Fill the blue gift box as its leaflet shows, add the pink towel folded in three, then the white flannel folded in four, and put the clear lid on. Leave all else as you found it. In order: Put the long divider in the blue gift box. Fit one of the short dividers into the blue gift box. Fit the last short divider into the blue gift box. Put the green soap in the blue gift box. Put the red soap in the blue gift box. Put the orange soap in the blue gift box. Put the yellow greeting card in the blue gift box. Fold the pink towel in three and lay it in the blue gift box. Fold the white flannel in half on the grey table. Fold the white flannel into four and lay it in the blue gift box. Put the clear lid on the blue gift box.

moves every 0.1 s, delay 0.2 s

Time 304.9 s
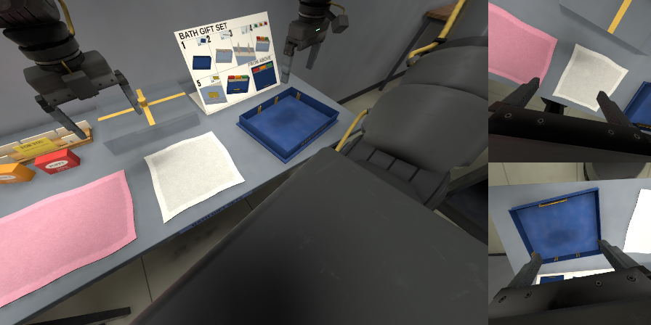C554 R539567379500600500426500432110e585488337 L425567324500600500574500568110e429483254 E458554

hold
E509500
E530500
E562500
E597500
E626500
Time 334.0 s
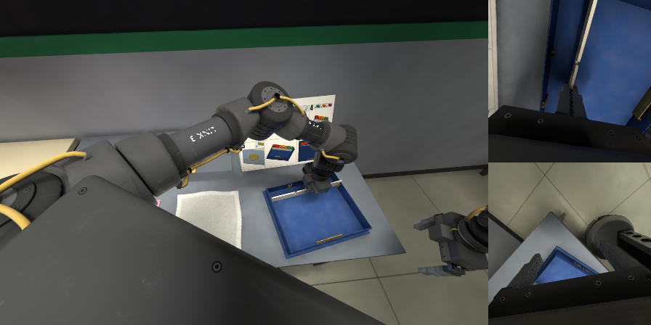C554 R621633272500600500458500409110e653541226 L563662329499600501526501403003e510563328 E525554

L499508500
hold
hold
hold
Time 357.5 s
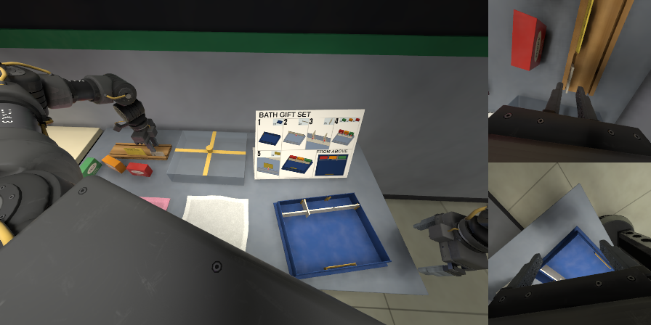C554 R621633272500600500458500409110e653540226 L395654379500600500503500600026e376552331 E525554

hold
hold
L501504500
L501510499500501500500
L501518499
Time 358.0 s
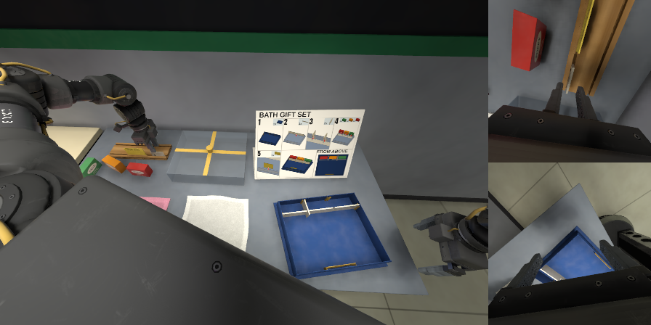C554 R621633272500600500458500409110e653540226 L395654379500600500503500600026e376553331 E525554

L500522500
L500520500
L500514500
L500507500501500500500
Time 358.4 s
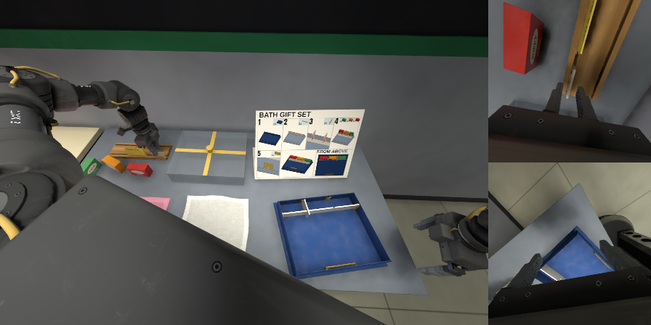C554 R621633272500600500458500409110e653540226 L396660379500600499504500600026e378555332 E525554

L500502500
hold
hold
hold
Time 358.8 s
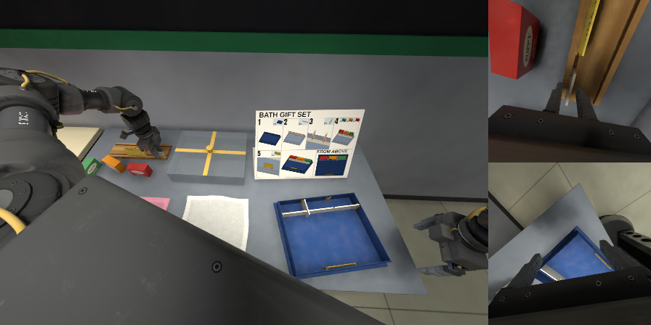C554 R621633272500600500458500409110e653540226 L396664379500600500504500600026e379557333 E525554

L500500500500500500474
hold
hold
hold
hold
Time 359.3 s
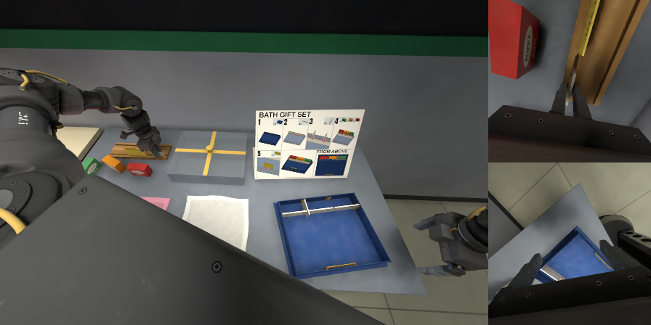C554 R621633272500600500458500409110e653540226 L396664379500600500504500600007e379557333 E525554

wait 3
L500494500
L500486500
L501475500
L503468500500499500500e493484495
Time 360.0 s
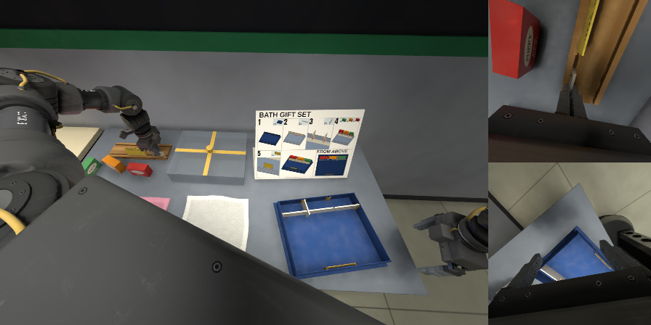C554 R621633271500600500458500409110e653540226 L396663379500600500504500600003e379557333 E525554

L509464501500496500500
L517468503499491500500
L527478505499484500500
L533488506499479500500
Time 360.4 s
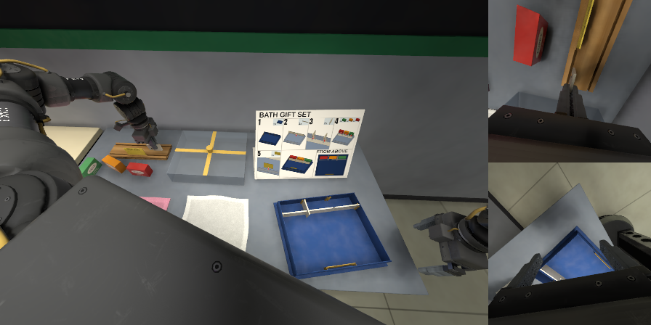C554 R621633272500600500458500409110e653540226 L398650380501600501500499600003e376551331 E525554

L529495505500481501500
L520498504500487500500
L510500501500494500500
hold
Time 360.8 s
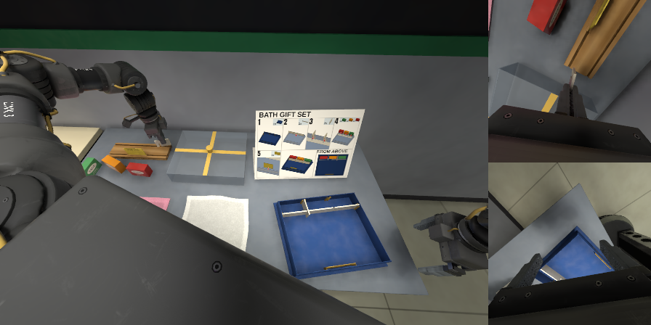C554 R621633271500600500458500409110e653540226 L409645381500600500476500597003e380549334 E525554

hold
hold
hold
B500500503
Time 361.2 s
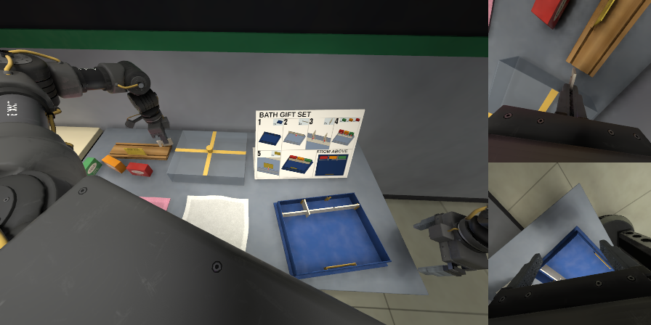C554 R621633272500600500458500409110e653540226 L411645382500600500472500596003e382549336 E525554

L500500500500499500500 B500500510
B500500522
L499500500 B500500535
R499499501 L498500500 B500500546
R498499501 B500500556
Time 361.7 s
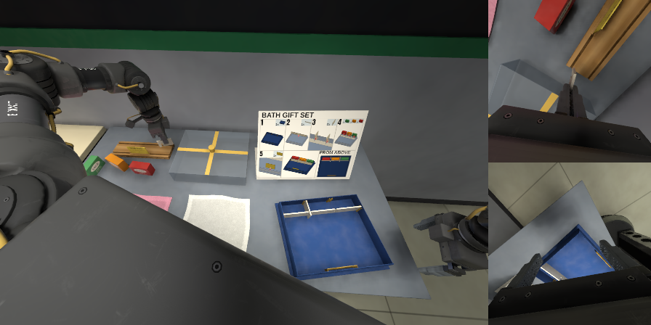C554 R621633272500600500458500409110e653540226 L411645382500600500472500596003e381549336 E525554

L498500499 B500500564
R499500501 B500500570
L499500499 B501500576
B501500580
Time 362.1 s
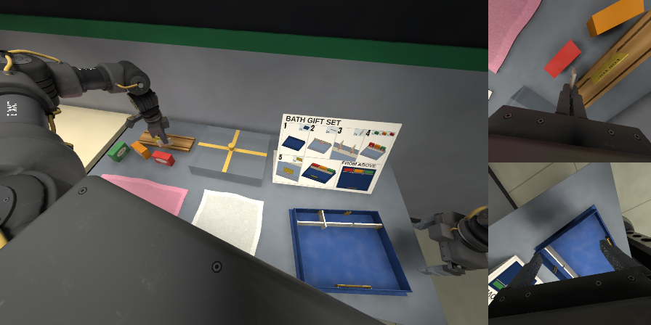C554 R621633272500600500458500409110e653540226 L411645382500600500472500596003e381549335 E525554

B501500583
B500500583
B500500582
B501500578
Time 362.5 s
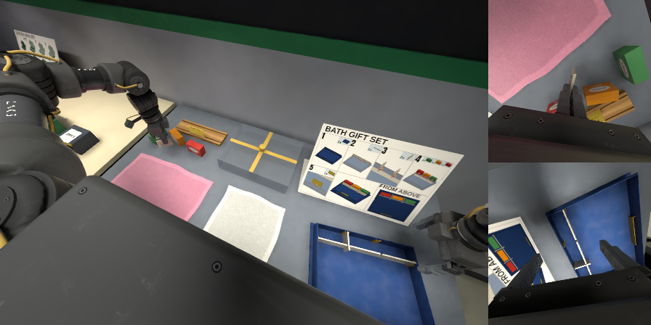C554 R621633272500600500458500409110e653540226 L410645381500600500472500596003e381549335 E525554

B501500572
B501500565
B500500558
B501500548
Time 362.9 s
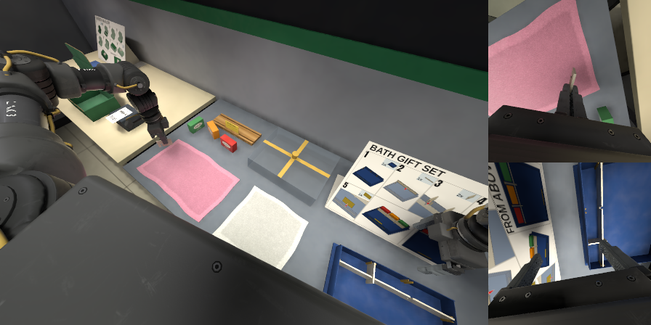C554 R621633272500600500458500409110e654540226 L411646382500600500472500596003e382549335 E525554

B501500537
R501500498 L501499500 B501500525
L502500501 B500500513
L503499501 B496500504
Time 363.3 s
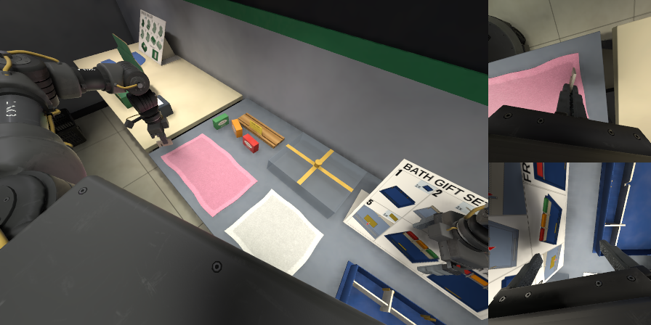C554 R621633272500600500458500409110e654540227 L411646382500600500472500596003e382549335 E525554

R501500499 B489500500
B484500498
B488500497
B495500493
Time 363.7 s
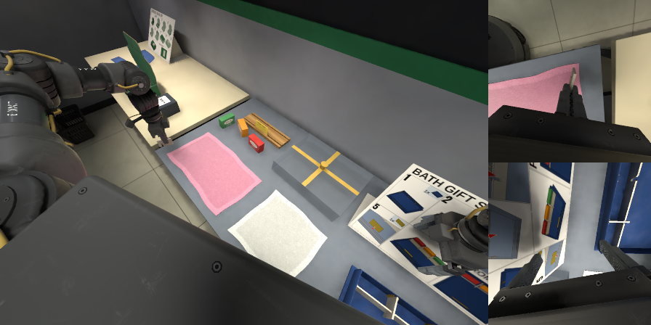C554 R621633271500600500458500409110e653540225 L411646382500600500472500596003e381549335 E525554

B500500488
B501500480
R502502501 L503501502 B501500472
B500500462
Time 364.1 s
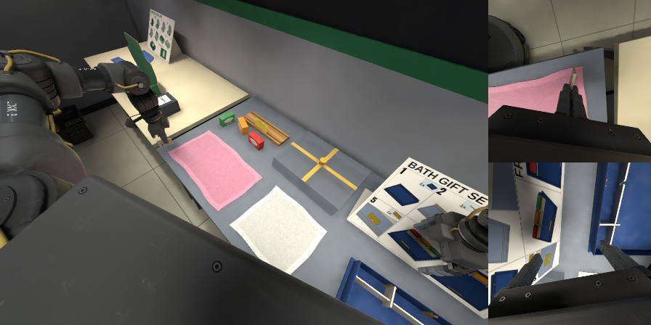C554 R622632272500600500458500409110e654540227 L411645382500600500472500596003e382549336 E525554

B500500453
R500499497 L501499499 B500500444
L502500501500501500500 B500500436
B500500430
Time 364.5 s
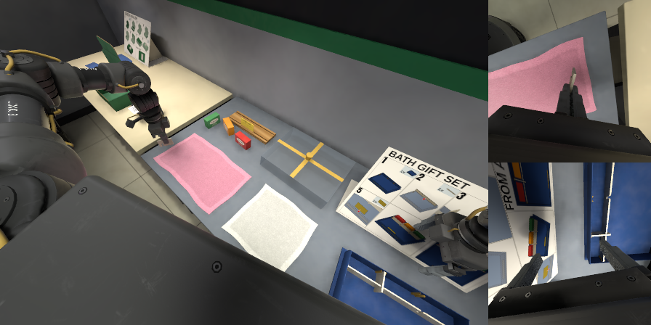C554 R622633272500600500458500409110e654540226 L411645382500600500472500596003e382549336 E525554

B500500424
L500499499 B499500420
B499500418
R500500499 B500499415
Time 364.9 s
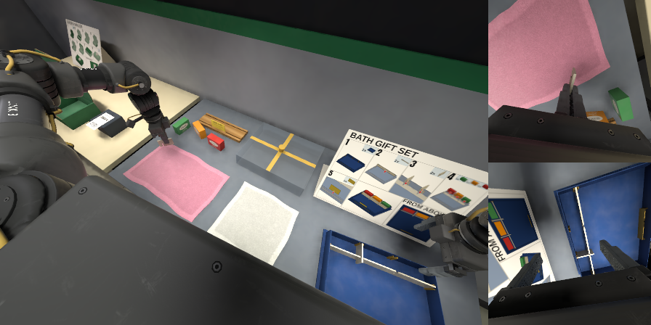C554 R622633271500600500458500409110e653540225 L411646382500600500473500596003e382549335 E525554

L501500500 B500499414
L501500501 B500499416
B499499416
B499499419
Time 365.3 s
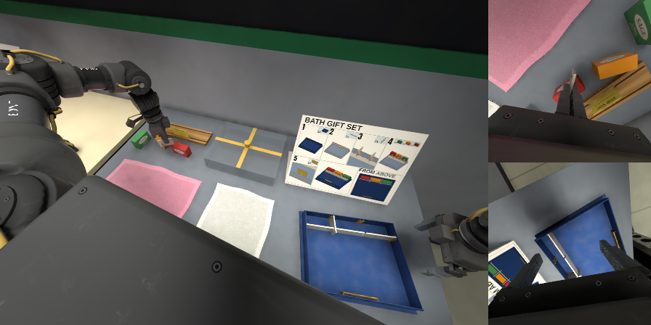C554 R622633271500600500458500409110e653540225 L412645382500600500472500596003e382549336 E525554

B499499422
B500499428
B500499433
L499500500 B500499441
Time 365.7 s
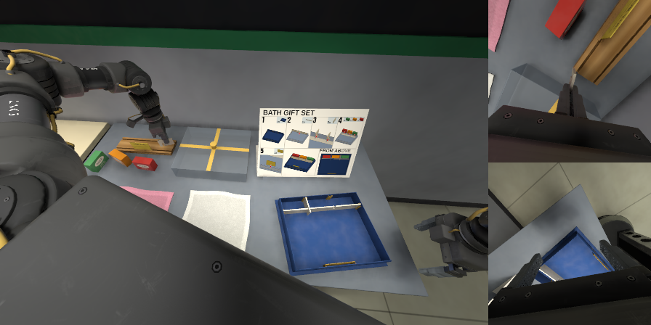C554 R622633271500600500458500409110e653540225 L412645382500600500472500596003e382549336 E525554

B499499449
B499499457
R499499500 L498500499 B499499465
B500499475
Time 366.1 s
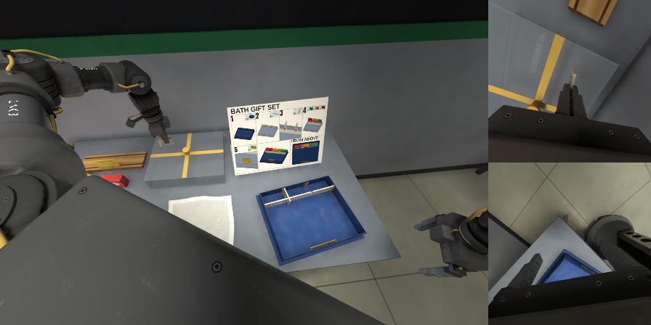C554 R621633271500600500458500409110e653540225 L411645382500600500472500596003e382549336 E525554

R500500502 B500499486
R499500502 L499501500
hold
hold
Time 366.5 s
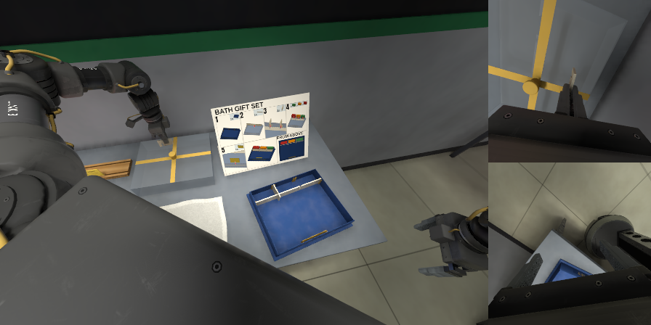C554 R621633271500600500458500409110e653540226 L411645382500600500472500596003e382549336 E525554

hold
L500499499
hold
hold
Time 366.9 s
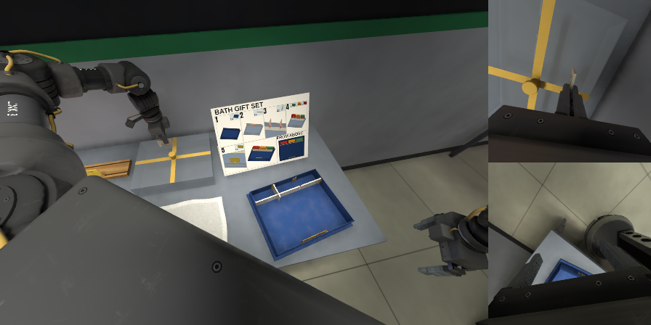C554 R621633272500600500458500409110e654540226 L411646382500600500472500596003e382549336 E525554

hold
L500492500 B500500500
L501484499
L506477495500498500500
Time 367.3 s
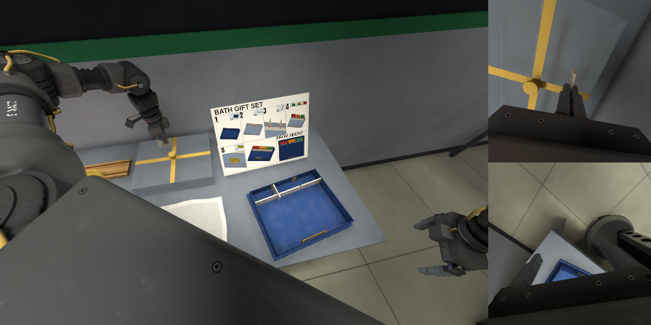C554 R621633271500600500458500409110e653540226 L411645382500600500472500596003e382549335 E525554

L512477488500495500500
L525483477500490500500
L536493468500485500500
L543499464499483500500
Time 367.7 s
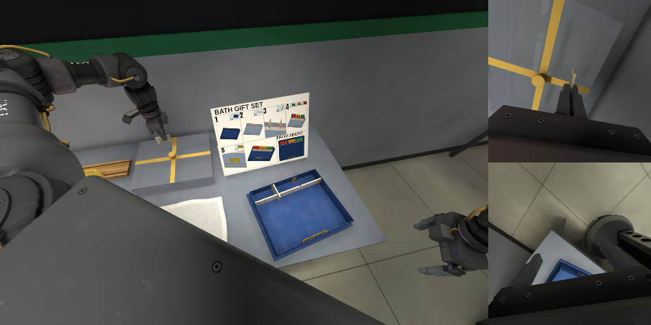C554 R621633271500600500458500409110e653540226 L413638380500600500470500595003e380547334 E525554

L545500463499483500500
L547500465499484500500e519497515
L548501468500484499500e525497518
L550500471500484499500e532495522
